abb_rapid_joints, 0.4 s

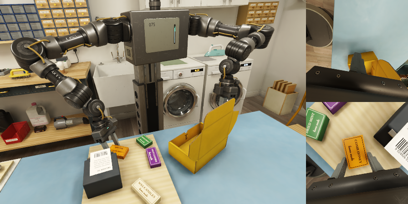R joints 71 73 -121 117 -21 -25 -114, 382 -404 792, 33 19 -93, 73 -67 12, 58. L joints 80 30 -97 112 -70 -18 70, 478 140 892, 13 -19 -97, 98 -13 15, 0. Torso joints 783. Base. Camera 963 -462 1304, -81 37 -45, 44 90 -5
T_ROB_R: MoveAbsJ [70.8,73.3,-121.0,116.9,-21.2,-25.0,-114.4], vmax, fine, tool0;
T_ROB_R: g_MoveTo 58.4;
T_ROB_L: MoveAbsJ [80.2,30.0,-96.7,111.9,-70.0,-17.6,70.4], vmax, fine, tool0;
T_ROB_L: g_MoveTo 0.0;
Set_torso [782.9];
Set_base [0.0,0.0,0.0];

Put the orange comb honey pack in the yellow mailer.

T_ROB_R: MoveAbsJ [76.1,75.8,-118.5,122.5,-30.0,-26.3,-108.5], vmax, fine, tool0;
T_ROB_R: g_MoveTo 56.0;
T_ROB_L: MoveAbsJ [80.1,30.1,-96.6,112.1,-69.9,-17.6,70.4], vmax, fine, tool0;
Set_base [-0.1,0.0,0.0];
